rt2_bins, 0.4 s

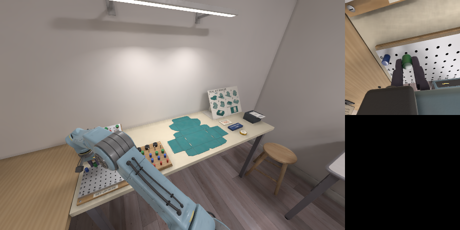R 596 378 42, 0 0 -100, 0 -100 0, 18. Camera 22 147 610, 79 -36 -50, -42 -91 0

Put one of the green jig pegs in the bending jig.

0 128 128 126 128 128 128 254
